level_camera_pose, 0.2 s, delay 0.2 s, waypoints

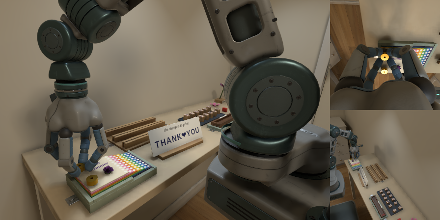R -186 245 367, -1 100 0, 100 1 6, 23, tips 0 -21 157, 20 0 158, 0 21 158, -22 0 157. Base. Camera 1106, 1 29 96, 100 -4 0
R453561342499600500600501506023t500500500i500500500m500500500r500500500 B500500500

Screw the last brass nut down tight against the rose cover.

R453561342500600500562500579036t500494500i509500499m500507499r494500500 B501500500
